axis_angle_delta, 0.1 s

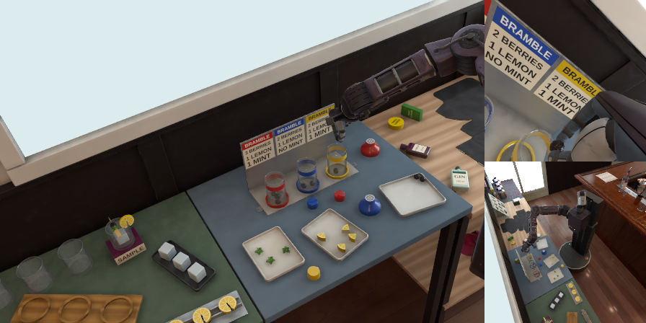R 608 -171 146, -1 0 -100, 90 -43 -1, 4, tips 13 27 105, 13 49 106, 6 37 58, -8 35 52, -18 34 47. Base. Camera -58 633 966, 63 -44 -64, -66 -74 -14

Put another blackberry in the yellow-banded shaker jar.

position: 0.8 -0.1 -3.1; rotation: -0.30 -0.95 -0.09 0.4; gripper: 0.1; thumb: 0.0 0.4 -0.1; index: 0.1 -0.4 -0.2; middle: 0.0 0.0 0.1; ring: 0.0 0.0 0.0; little: 0.0 0.0 0.0
base: 0.0 0.0 0.0
